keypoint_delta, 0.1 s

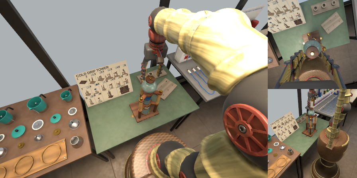R 93 491 442, 0 100 0, 99 0 16, 66. Base. Head -23 55. Camera 961, 0 82 57, 100 0 0

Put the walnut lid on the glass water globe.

R503458481467501495534501506 B500500500
